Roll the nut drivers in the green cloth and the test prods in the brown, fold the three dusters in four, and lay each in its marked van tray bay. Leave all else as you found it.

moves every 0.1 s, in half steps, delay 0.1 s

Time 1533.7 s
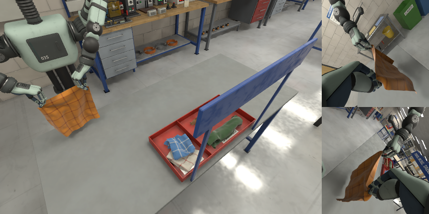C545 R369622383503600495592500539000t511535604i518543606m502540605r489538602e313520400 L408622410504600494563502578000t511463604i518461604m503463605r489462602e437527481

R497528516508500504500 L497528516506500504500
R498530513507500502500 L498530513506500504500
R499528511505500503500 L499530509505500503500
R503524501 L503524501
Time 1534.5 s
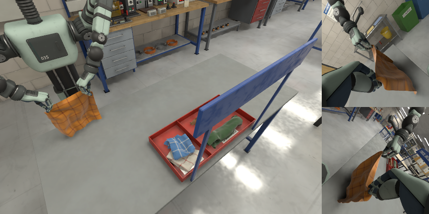C545 R371632384500600500592500539000t511535604i518543606m502540605r489538602e319526392 L409632410500600499563501578000t511463604i518461604m503463605r489462602e441533474

R506516487 L508516487
R508516485500502500500 L508516485
R509516482 L510516484499498498500
R511516482500502500500 L511514482
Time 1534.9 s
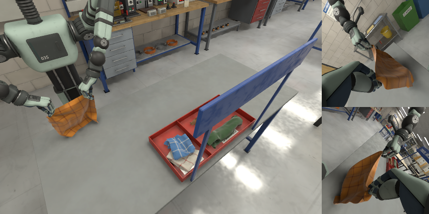C545 R373636380499600500592500538000t511535604i518543606m502540605r489538602e322529388 L411636407500600500562500578000t511463604i518461604m503463605r489462602e442536470

R511516482 L511514482500498500500
R511516482500502500500 L511516482
R513516481499504498500 L511516482500498500500
R513516481 L511516482
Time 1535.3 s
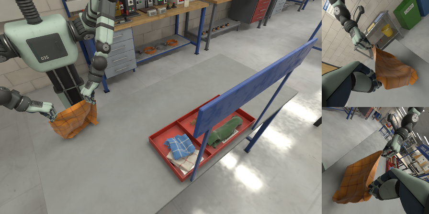C545 R375639376499600500593500537000t511535604i518543606m502540605r489538602e324532385 L414640403500600500562500579000t511463604i518461604m503463605r489462602e443539467

R512516484500502500500 L511514482500498500500
R510514484 L511516482498496501500
R509514482498502501500 L511516482
R511516482498504501500 L511516482500498500500
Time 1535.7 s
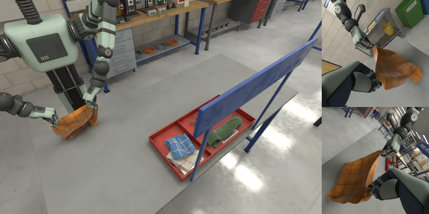C545 R378644371499600500594500535000t511535604i518543606m502540605r489538602e326537381 L417644398500600499560501580000t511463604i518461604m503463605r489462602e444543462

R513516481 L511514482500498500500
R511518482500504500500 L513516481499496498500
R511518482499506498500 L513518481499494498500
R511518482499506498500 L511518482500494500500
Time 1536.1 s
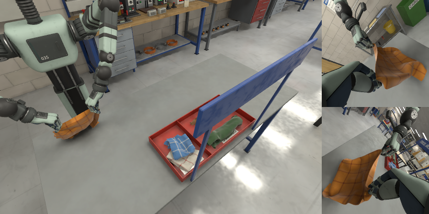C545 R381647367499600500595501533000t511535604i518543606m502540605r489538602e328541379 L420647394501600500558500582000t511463604i518461604m503463605r489462602e444546459

R511518482500506500500 L511518482500494500500
R513518481500506500500 L511518482500494500500
R513518481500506500500 L511518482498494501500
R511518482500506500500 L511518482498494501500
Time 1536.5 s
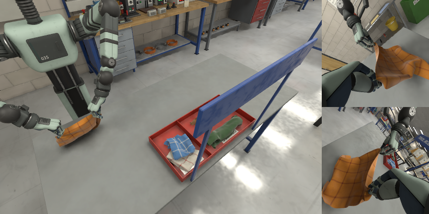C545 R384652362499600500596500528000t511535604i518543606m502540605r489538602e330547376 L423652389500600499554500584000t511463604i518461604m503463605r489462602e444551455

R511518482500506500500 L513518481500494500500
R511518482497506499500 L513518483500494500500
R511518482497506499500 L512518484500494500500
R512516484500506500500 L511516482499494498500
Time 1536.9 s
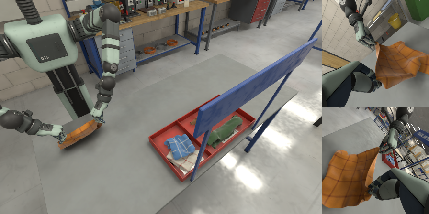C545 R387656358500600500597500524000t511535604i518543606m502540605r489538602e332551374 L425656385500600500550500586000t511463604i518461604m503463605r489462602e445555453

R511518482500506500500 L511518482499494498500
R513518481500506500500 L511518482500494500500
R513518481500506500500 L513518481500494500500
R511516482499506498500 L513516481498494501500
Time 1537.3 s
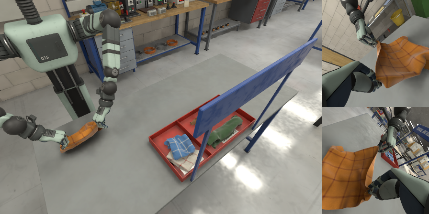C545 R390660354499600500598501520000t511535604i518543606m502540605r489538602e333556372 L428660380500600500546500589000t511463604i518461604m503463605r489462602e444559449

R510516484499508498500 L511516482498492501500
R510518484500510500500 L510518484500490500500
R512518484498508501500 L510518484500492500500
R511518482498508501500 L512518484500492500500
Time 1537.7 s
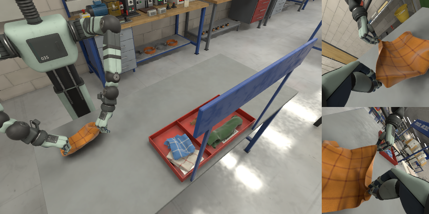C545 R392664350500600500599500514000t511535604i518543606m502540605r489538602e334561371 L431664376500600500541500591000t511463604i518461604m503463605r489462602e444564447

R511518482500508500500 L511516482500492500500
R512516484500508500500 L511516482499492498500
R510516484499510498500 L510518484499490498500
R510516484499510498500 L510518484500490500500
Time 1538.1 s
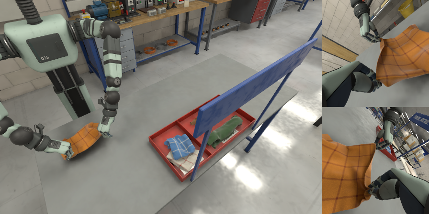C545 R395668345499600500600501508000t511535604i518543606m502540605r489538602e336566370 L434668372501600500535500594000t511463604i518461604m503463605r489462602e443569444

R511518482500508500500 L512518484498492501500
R512518484498508501500 L512516484498492501500
R512518484498508501500 L512518484500492500500
R512516484500508500500 L511516482500492500500
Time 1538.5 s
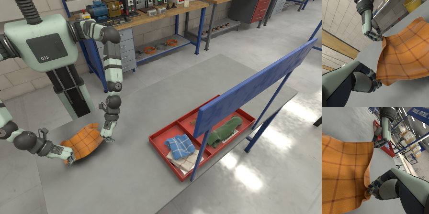C545 R398673341499600500600501501000t511535604i518543606m502540605r489538602e337572369 L437672368500600499529501596000t511463604i518461604m503463605r489462602e442574442

R510516484499508498500 L510516484500492500500
R510518484499508498500 L510518484499492498500
R510518484500508500500 L510516484499492498500
R510518484498508501500 L512518484500490500500
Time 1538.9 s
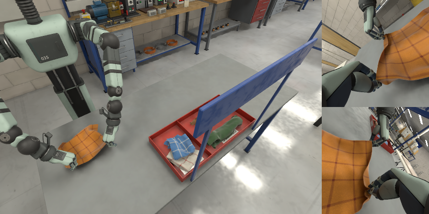C545 R401677337500600500600500495000t511535604i518543606m502540605r489538602e338578369 L439677364501600500523500597000t511463604i518461604m503463605r489462602e441580440

R510516486498508501500 L512516486498492501500
R506508494500506500500 L506510492498496501500
hold
R498498501
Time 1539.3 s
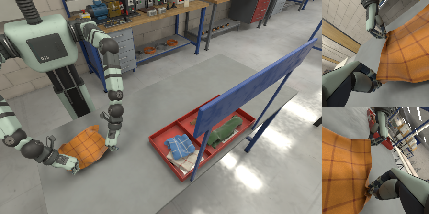C545 R403680334499600500600501491000t511535604i518543606m502540605r489538602e340583369 L441680360500600499519501598000t511463604i518461604m503463605r489462602e439585438

hold
hold
hold
R505504496499502498500 L504506499502496499500
R508510491499506498500 L506514494502492499500
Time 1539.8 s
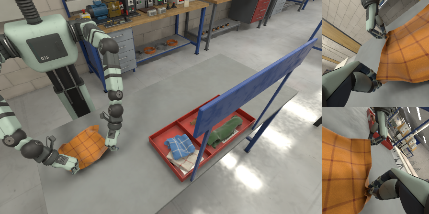C545 R403680334500600500600500490000t511535604i518543606m502540605r489538602e340585369 L441680360500600499519501598000t511463604i518461604m503463605r489462602e439586438

R504508494 L503512495
L500502500500498500500
hold
hold
